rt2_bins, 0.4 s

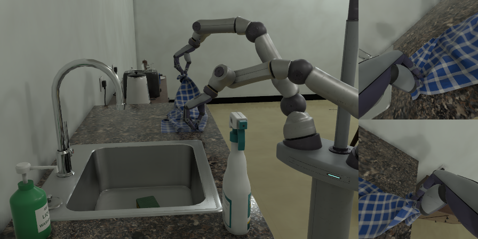R 231 -762 1091, 0 1 -100, 67 -75 -1, 0, tips 15 35 136, 22 50 136, 5 51 137, -12 52 134. L 438 -399 928, 2 -2 -100, -83 56 -3, 0, tips 14 -40 136, 23 -57 138, 6 -57 138, -12 -54 134. Camera 1336 766 1387, -55 -78 -28, -81 58 -3

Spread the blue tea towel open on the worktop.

0 117 133 135 126 125 128 255 128 128 128 128 128 128 128 128 128 128 128 128 127 140 169 123 123 128 255 128 128 128 128 128 128 128 129 128 128 128 128
